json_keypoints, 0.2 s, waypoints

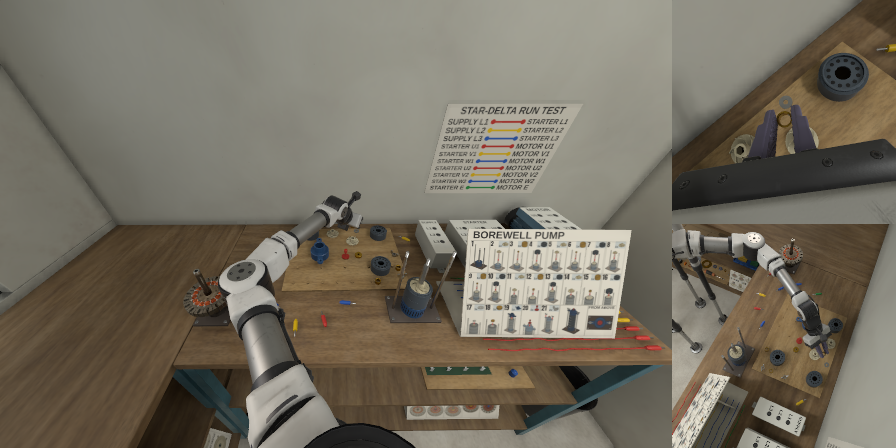R 987 130 80, 67 -17 -73, -26 -97 -2, 18. Base. Camera 255 21 623, 78 19 -59, 24 -97 0
{"arm": {"points": [907.1, 150.2, 167.1, 992.0, 149.0, 80.2, 982.1, 111.8, 79.6]}, "base": [0.0, 0.0, 0.000]}

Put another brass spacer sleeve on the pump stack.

{"arm": {"points": [871.9, 114.5, 199.8, 955.5, 112.8, 112.6, 949.8, 85.3, 112.2]}, "base": [-0.2, -0.1, 0.000]}
